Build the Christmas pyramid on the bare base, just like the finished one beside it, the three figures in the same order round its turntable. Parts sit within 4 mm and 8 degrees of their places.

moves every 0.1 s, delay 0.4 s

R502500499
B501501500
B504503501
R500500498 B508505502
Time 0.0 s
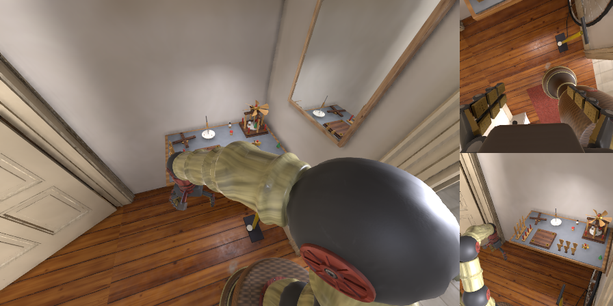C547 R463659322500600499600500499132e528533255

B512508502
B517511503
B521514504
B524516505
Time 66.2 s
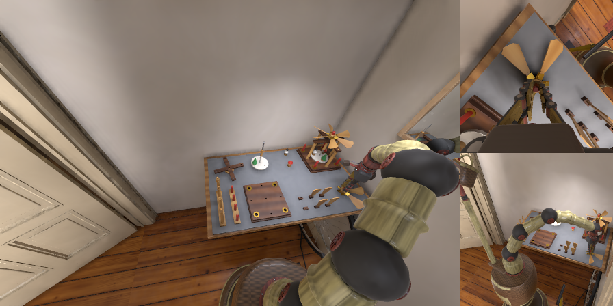C546 R664692366500600500447500415013e602568300

R499498499500500500500
hold
hold
hold
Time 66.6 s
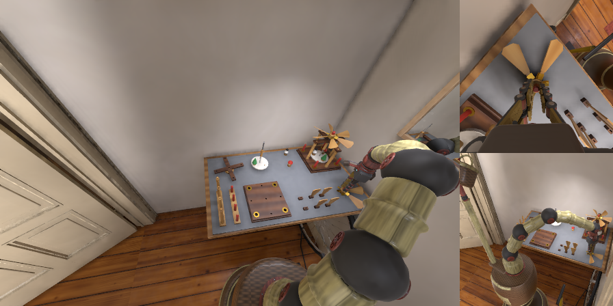C546 R664692366501600500448500415013e601568300

hold
hold
R499497499
R499489499
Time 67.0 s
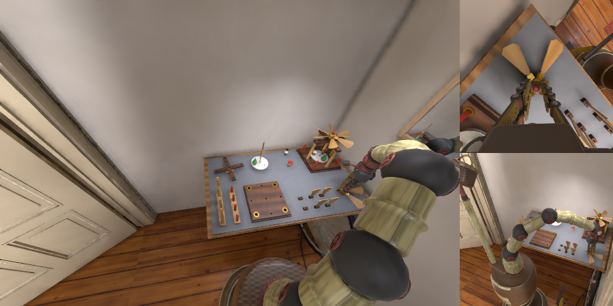C546 R664692366500600500448500415027e601568300

R498479499
R493471496500498497500
R487468492499496493500
R476468486498492487500
R464472481496488482500
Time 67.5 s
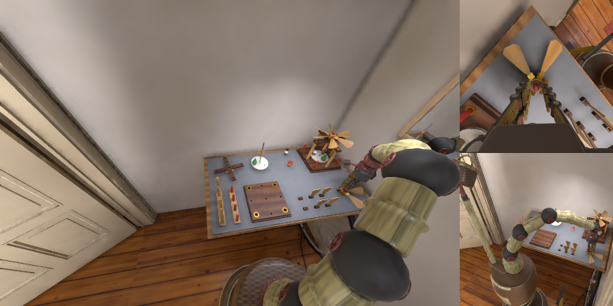C546 R664689366500600500448500415026e601567300

R457475477495485478500
R454477476495484476500
R453481476495484475500
R452485476495484476500
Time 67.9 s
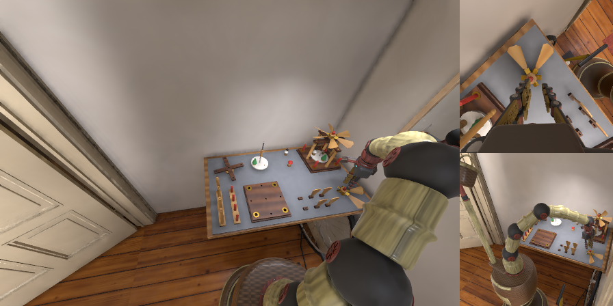C546 R657677362514599499456505410026e590557294

R452489477495484476500
R453490478495485477500
R457493481496487479500
R464497484496489482500
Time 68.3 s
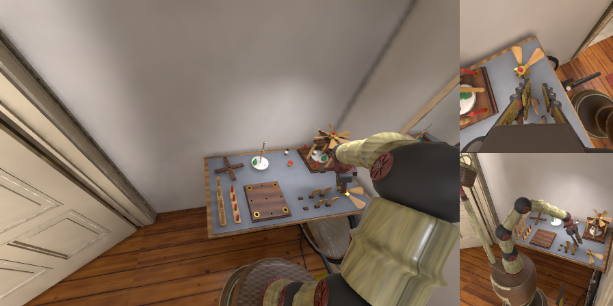C546 R638668352549587500482511402026e568544280

R473504488497491487500
R482511491498493491500
R491518494498497495500
R497523498
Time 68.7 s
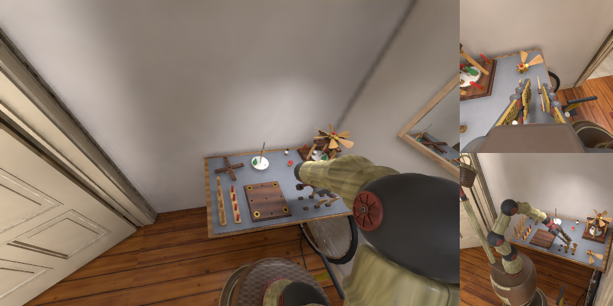C546 R617664343576564511509506401026e552544265

R500525501500500500500
R501524500
R501518499
R500512498
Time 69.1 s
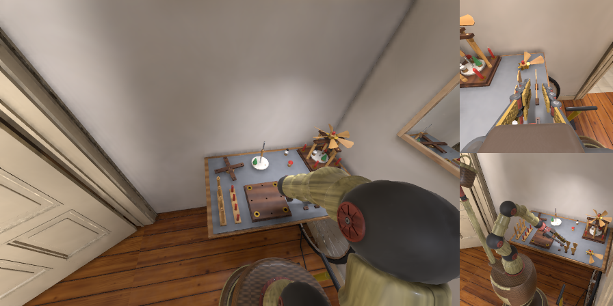C546 R612672341581557514515503401026e550549269

R500505499
R500501499e500503500
Re500502499
hold
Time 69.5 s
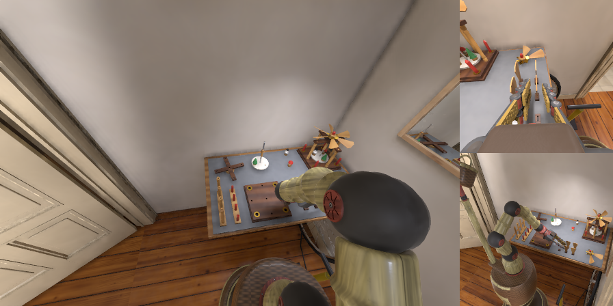C546 R612680341581557514515503401026e550553273

hold
hold
R502499499
R502499499
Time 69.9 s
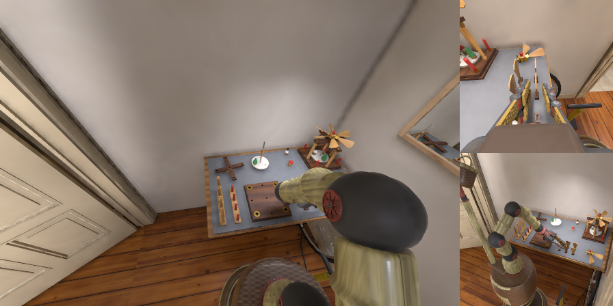C546 R612680341581557515516503401026e550553274

hold
hold
R501499500500500500474
hold
hold
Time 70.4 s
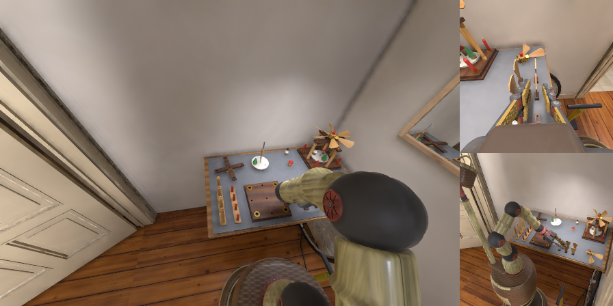C546 R612680341581557515515503401026e550553274

hold
hold
hold
hold
hold
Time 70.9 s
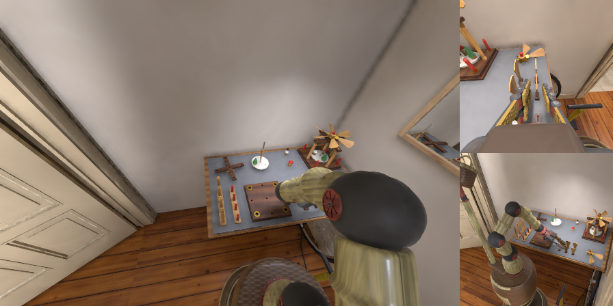C546 R612681341581557514515503401024e551554274

hold
hold
hold
hold
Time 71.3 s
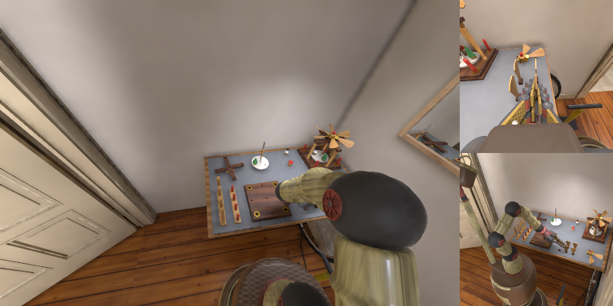C546 R612681341581557515515503401002e551554274

R500495498
R500489498
R500483498501502502500
R500478498502505504500
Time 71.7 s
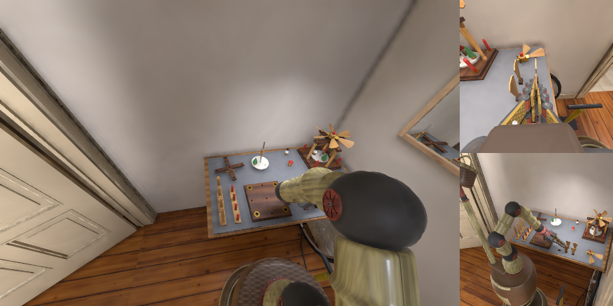C546 R612681341581557514515503401002e550554274

R501470498504510508500
R502460496506516514500
R505456493508521519500
R509458488509525522500
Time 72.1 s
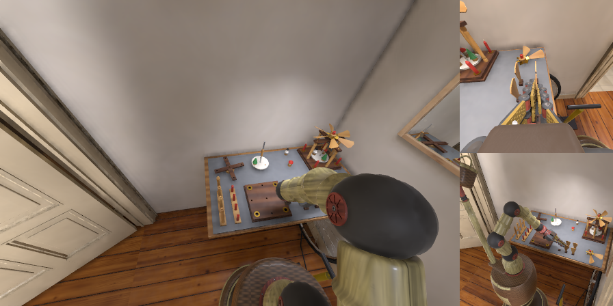C546 R612677341581558514515504401002e550551271

R515469482510527523500
R521483477510528524500
R526495475510528524500
R527502476511528524500
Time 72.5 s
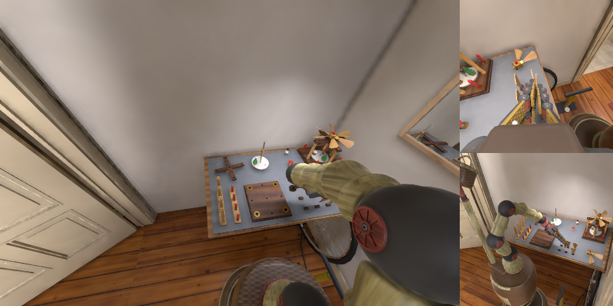C546 R613662339570571503492513401002e551542260

R527506479511528523500
R526507482511528523500
R525509486511528522500
R523510489511528522500
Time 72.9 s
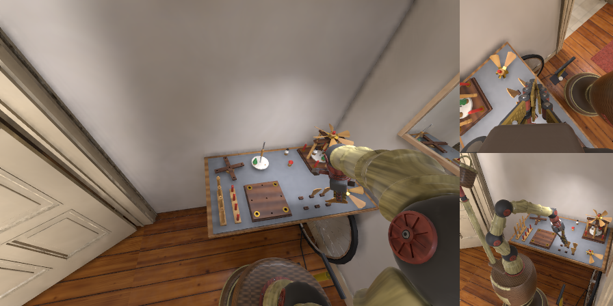C546 R622654329534594493443515419002e555536256

R523512493511527522500
R523513496512527522500
R522514498512528522500
R521515501513528522500
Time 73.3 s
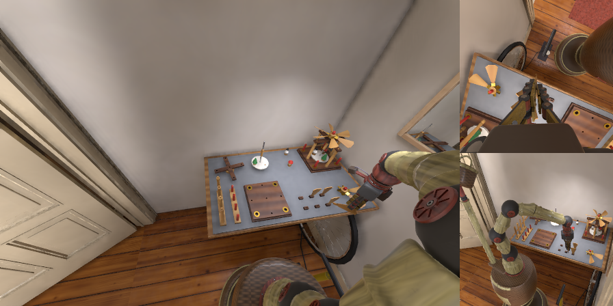C546 R633658323498600502412500452002e568538261

R521516503513528522500
R521517505513528522500
R520519507512528521500
R518522509512529521500
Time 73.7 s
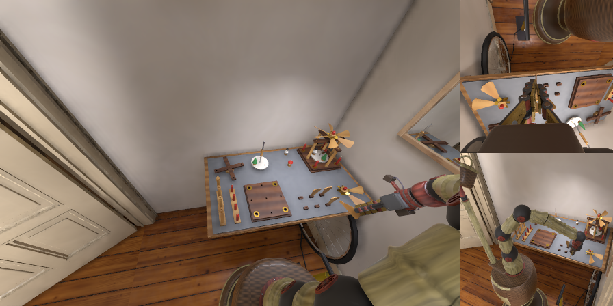C546 R643665322470592526405472489002e587545263

R512527513512527520500
R503534518511524518500
R496535520508519515500
R491531518506514510500
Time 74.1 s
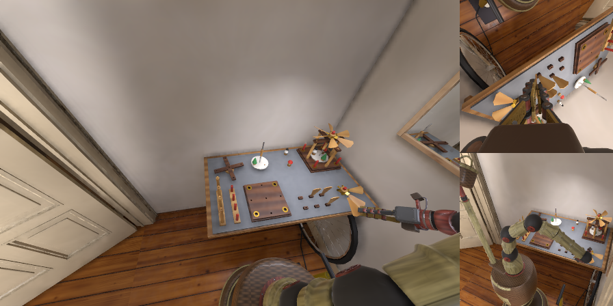C546 R651672324460575552418446515002e601553262

R491523512504508506500
R493516505501504503500
R496509501500501501500
hold
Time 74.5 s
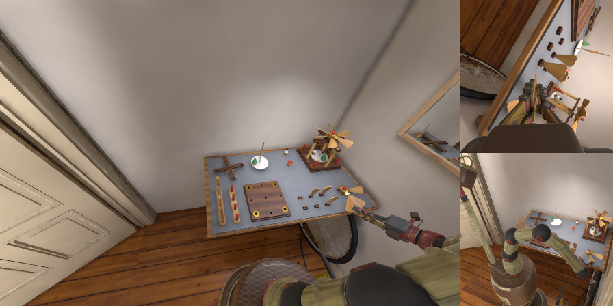C546 R654686332465555576445422530002e615566262

hold
hold
hold
hold
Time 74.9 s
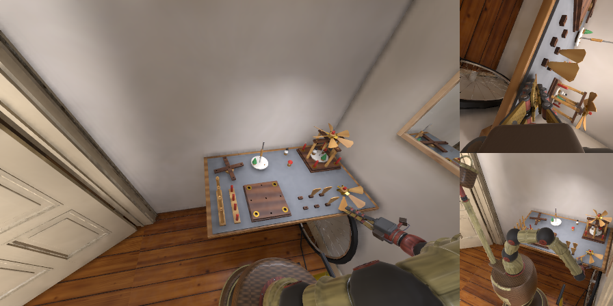C546 R653694335468550581452418531002e619572263

R498497500
R497497500
hold
hold
hold
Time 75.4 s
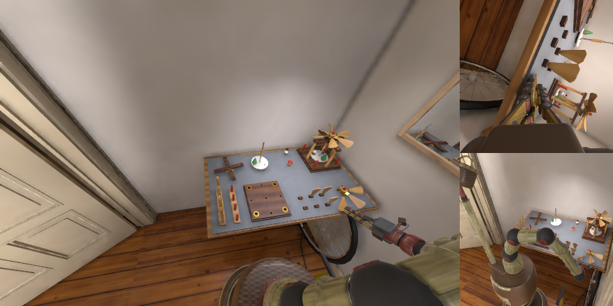C546 R652694335468550580452418531002e618572263

R503500500
R506501502500499500500
R506501505
R503500506
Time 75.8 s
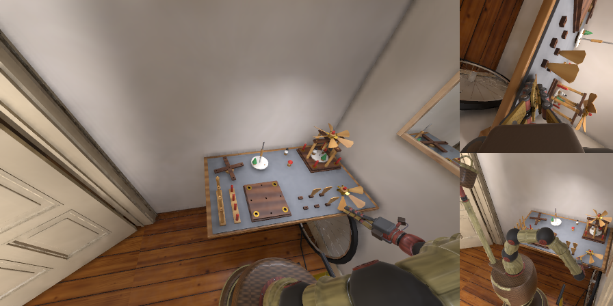C546 R652694335468550580452418531002e618572264

R501499505
R501497503
R501497502
R501497502
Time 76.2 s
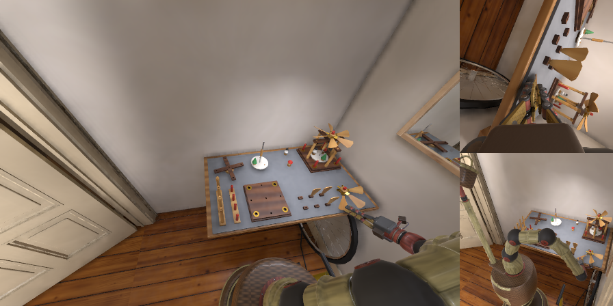C546 R654695337467550580452418531002e620573265

R500499501
R500500501
R501500502
R501498504
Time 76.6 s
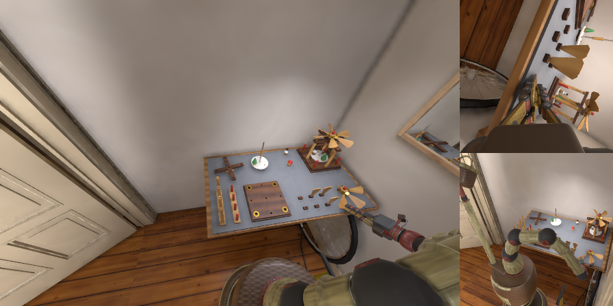C546 R655694339467550580452418531002e620574266

R501498504
R502498503
R502498503
R501498503
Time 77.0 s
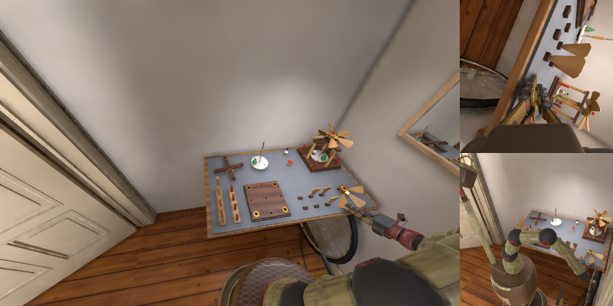C546 R656695340467550580452418531002e621575266

R501498503
R501498502
hold
hold
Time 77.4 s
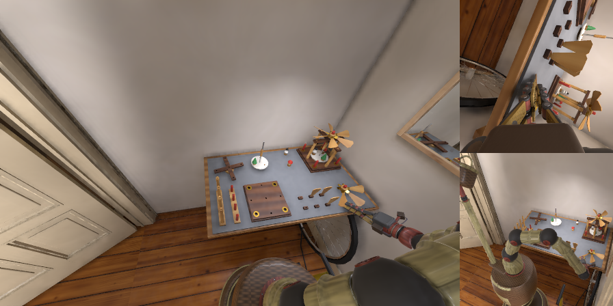C546 R657695342467550580452418531002e621575267

hold
R497498496
R495497494500501500500
R491496493500503500500
R488495495500505500500
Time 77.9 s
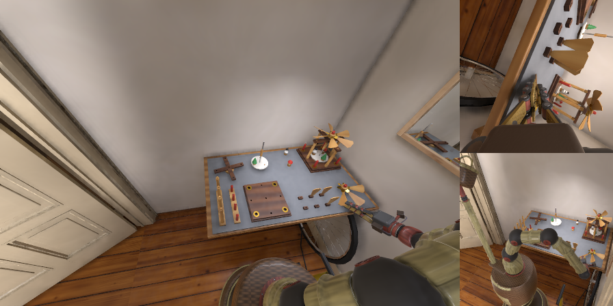C546 R657695343467550580451418531002e621575268

R488496497500505500500
R491497498500504500500
R496497499
hold
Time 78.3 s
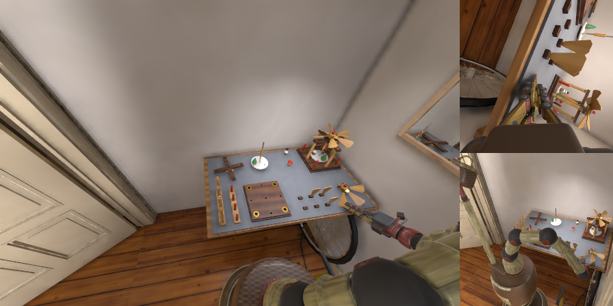C546 R655694341469550581453418533002e618572266

R499498499
hold
R499498499
R502500502
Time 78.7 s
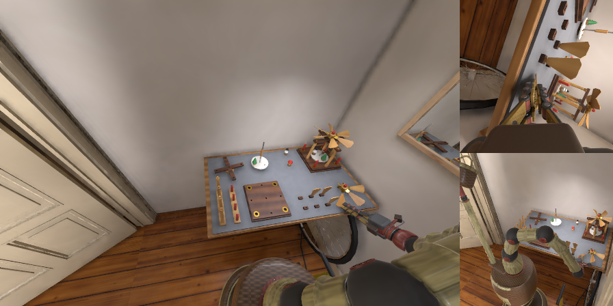C546 R652694340473550582454418535002e616571266

R505502504501501500500
R506501506
R504500506
R503498504
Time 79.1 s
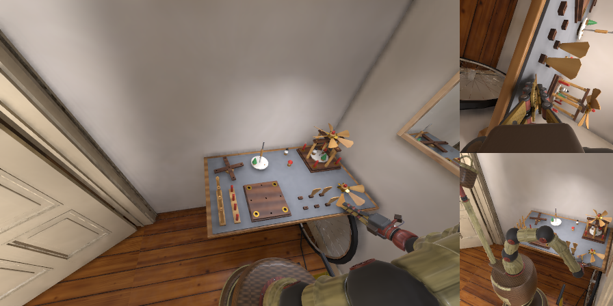C546 R652694340473550582454418535002e617571266

R502498503
R501497502
R500497502
R500499501
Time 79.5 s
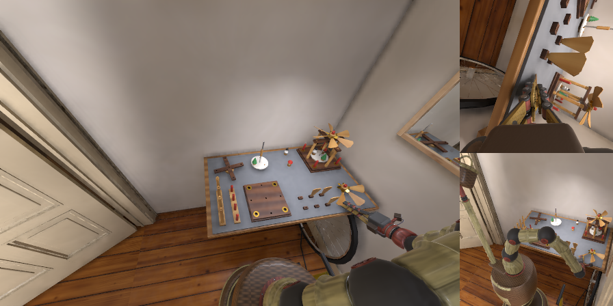C546 R654695343474549583455418535002e618573267

R500500501
R501500502
R501498503
R502498503
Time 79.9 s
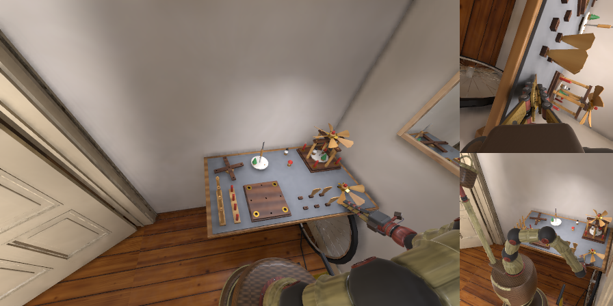C546 R655694344474549583455418535002e618573268

R502498503
R502498503
R501497503
R501498502
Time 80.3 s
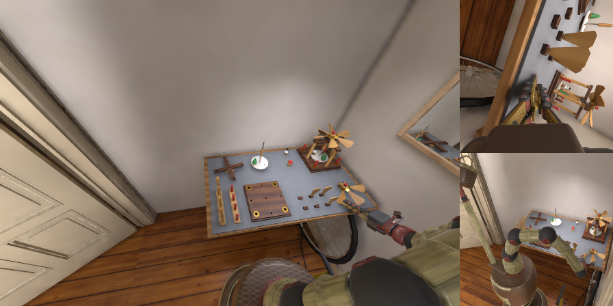C546 R656695345474549583455418535002e619574268

R501499502
hold
hold
hold
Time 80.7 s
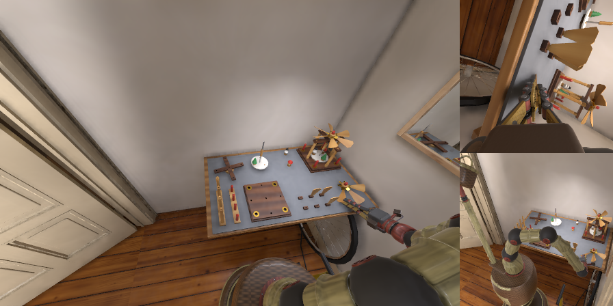C546 R657695347474549583455418535002e619574269

R497498496
R494497493500501500500
R490496494500504500500
R487495497500506499500
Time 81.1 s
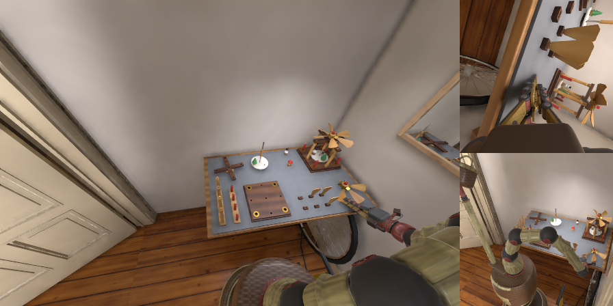C546 R658695348474549583455418535002e619575270

R487495498499506499500
R491496499499504500500
R496497499
hold
